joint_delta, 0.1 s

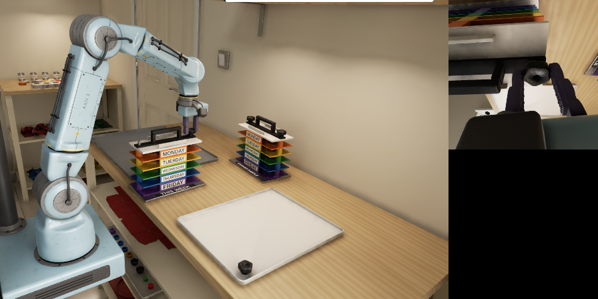R joints -3 12 8 104 -23 76 -111, 484 72 190, -1 1 -100, 98 19 -1, 31. Torso joints 470. Base. Camera -85 -870 546, 57 74 -36, 80 -60 6

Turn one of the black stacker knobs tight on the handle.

R491499492500502501560470 B500500500
